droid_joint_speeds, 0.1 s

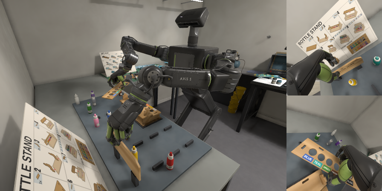R joints 111 31 -110 104 74 -98 124, 506 -183 952, 0 0 -100, 59 -81 0, 38, tips 15 10 114, 15 82 111, 6 45 64, -10 43 57, -22 42 52. L joints 91 31 -81 54 70 -64 25, 704 259 964, 0 0 -100, -100 0 0, 24, tips 15 -27 124, 23 -66 125, 7 -67 125, -9 -41 66, -21 -39 60. Torso joints 358. Base. Camera 850 588 1283, -53 -74 -42, -81 59 -1

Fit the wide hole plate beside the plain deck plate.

[0.09, -0.08, 0.07, 0.20, -0.06, 0.21, -0.36, 0.76, 0.000, 0.000, 0.000, 0.000, 0.000, 0.000, 0.000, 0.000, 0.000, 0.000, 0.000, 0.000, 0.000, 0.000, 0.000, 0.01, 0.00, 0.00, 0.00, 0.00, -0.01, 0.00, 0.75, 0.000, 0.000, 0.000, 0.000, 0.000, 0.000, 0.000, 0.000, 0.000, 0.000, 0.000, 0.000, 0.000, 0.000, 0.000, -0.004, 0.000, 0.000, 0.00]
